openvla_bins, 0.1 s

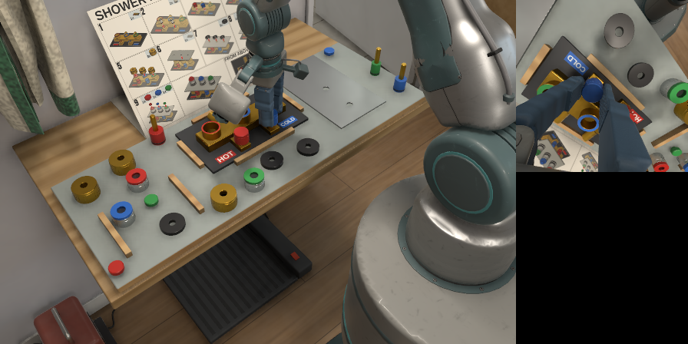R 20 -116 1066, 4 68 73, -41 68 -61, 30. Camera 773, -4 -68 -73

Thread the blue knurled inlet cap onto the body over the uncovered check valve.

127 127 130 129 153 154 58
